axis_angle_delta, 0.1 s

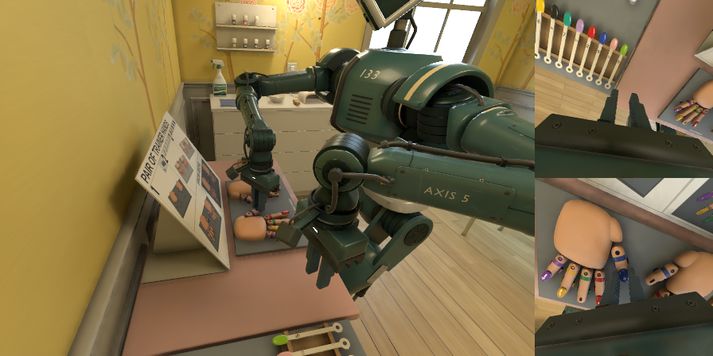R 367 27 41, 0 -1 -100, 55 -84 1, 16. L 335 365 144, 0 -1 -100, 22 -97 1, 21. Base. Camera 495 621 488, -21 -84 -50, -97 22 4

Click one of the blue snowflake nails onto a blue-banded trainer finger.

right position: 0.0 0.0 -0.6; gripper: 0.0
left position: 0.0 0.0 0.0
